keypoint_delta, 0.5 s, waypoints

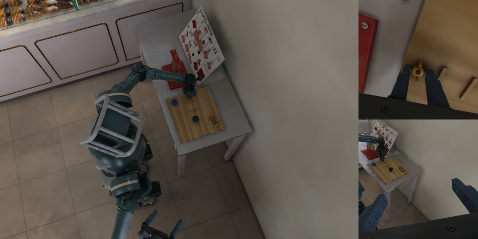R -37 1274 73, 51 40 76, 84 -43 -34, 110. L 76 1797 873, 0 100 1, 45 1 -89, 26. Base. Camera 1819, 1 93 36, 100 -1 0

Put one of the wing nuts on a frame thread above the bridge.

R500500500 L500507500492501515508501485 B500500500
